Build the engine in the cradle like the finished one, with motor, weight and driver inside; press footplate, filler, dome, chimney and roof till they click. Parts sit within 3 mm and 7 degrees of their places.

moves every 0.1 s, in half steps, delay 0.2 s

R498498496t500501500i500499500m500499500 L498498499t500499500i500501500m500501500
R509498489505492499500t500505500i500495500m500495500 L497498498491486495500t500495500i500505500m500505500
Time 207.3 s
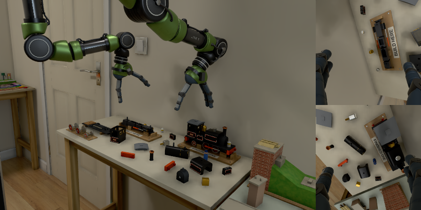C514 R539560491500600500590500543126t500425646i512574647m488574647e491475447 L476560544543588521421548463126t500575645i512426647m488426647e388512502

R528498479513478498500t500506500 L492496498480462486500t500494500i500506500m500506500
R547494467519468495500t500508500i500495500m500495500 L487494495469442482500i500501500m500501500
R559488463523464493500t500514504i500489503m500489503 L482494494464432481500t500485504i500511503m500511503
R560486457523462488500t500502500i500497500m500497500 L481494493460430486500t500497500i500504500m500504500
R557486450522462485500t500508499i500491499m500491499 L478494494459428490500t500491499i500510499m500510499
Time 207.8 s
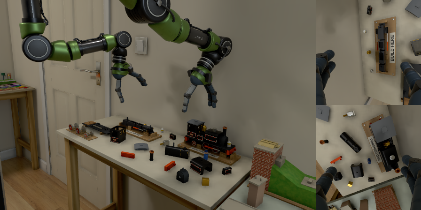C514 R544560488501600508584495554118t500433646i512568647m488568647e492476445 L475559543545587520436547440121t500569646i512430647m488430647e386512501

R548490438518462481500i500493498m500493498 L480496495457428494500t500495498i500507498m500507498
R539492426516464477500t500508499i500492499m500492499 L477498496458430496500t500492499i500509499m500509499
R523496409512464475500t500510499i500489499m500489499 L479498497459430499500t500490500i500511500m500511500
R506496390508466475500t500511500i500488500m500488500 L478498498458430501500i500507501m500507501
R487496376502470478500t500511500i500488500m500488500 L478500498458428505500t500477499i500517500m500517500
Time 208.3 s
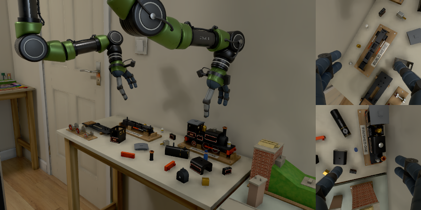C514 R557558473510596526561474575092t500445646i512554647m488554647e486489431 L470559542540591515488522403092t500555646i512446647m488446647e382512498

R472498370496474479500t500508500i500493500m500493500 L476502497458428505500t500496500i500505500m500505500
R459500372491478483500t500515499i500488500m500488500 L476504497458430508500t500491499i500511499m500511499
R453502375489484487500t500503500i500496500m500496500 L478504498459430511500t500496500
R448502379486488492500t500508500i500490500m500490500 L478504501458430512500t500490500i500512500m500512500
R445504380484492495500t500509500i500491500m500491500 L477506500460430513500t500489498i500508499m500508499
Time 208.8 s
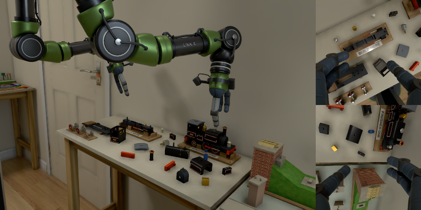C514 R552557446519595527541468586059t500462645i512538647m488538647e468504415 L465559542529596504540491409063t500540646i512460646m488460646e380512495

R445508380482496499500t500516497i500489498m500489498 L477508500460430513500t500473492i500521496m500521496
R448510379480498502500t500503500i500497500m500497500 L478508498460430516500t500496500i500503500m500503500
R454514378480502507500t500504500i500492500m500492500 L478508498460430516500t500485496i500514497m500514497
R458518378479504513500t500502501i500492501m500492501 L478510498461428519500t500512504i500493502m500493502
R465526378479506516500i500496500m500496500 L478514498463428520500
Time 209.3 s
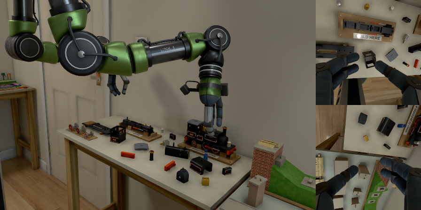C514 R540559419518597515537479590041t500471645i512529646m488529646e453509406 L460561542521597486582475449031t500523643i512474645m488474645e378511492

R472534377481506521500t500504500i500495500m500495500 L479518500465428521500
R483542386484504523500t500504500 L479520500466430522500
R491546400487502522500t500513496i500489497m500489497 L478524498466428522500
R495538430491500516500t500529487i500477491m500477491 L479528497470428524500
R496522463t500505499i500495499m500495499 L479534497473426526500
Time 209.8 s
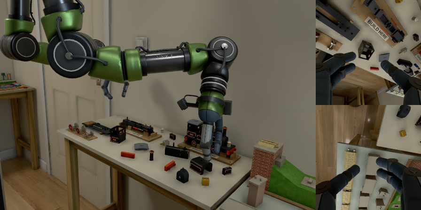C514 R535567393504600502542497591025t500479645i512520646m488520646e454509402 L455565541517594470599484506046t500532646i512469646m488469646e376511489

Rt500491504i500507503m500507503 L485528498481442521500
L489518498488466512500
R497498501500500500500
L497500501
hold
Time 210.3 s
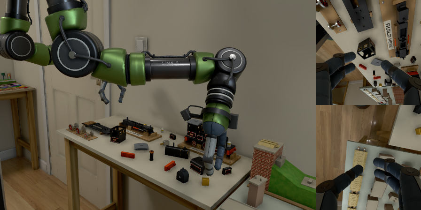C514 R534570388500600500542500591023t500479645i512519646m488519646e456509401 L453570541518591463590500543046t500532646i512469647m488469647e374510486

hold
hold
hold
R496498500 L496498500
hold
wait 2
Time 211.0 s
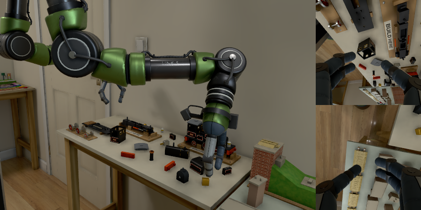C514 R534570388500600500542500591025t500478645i512520647m488520647e456509401 L453570541518591463590500543046t500532646i512469647m488469647e374510486

B500499501
B501494510
B501485525
B503475541
B504467553
R503502492 B505462563
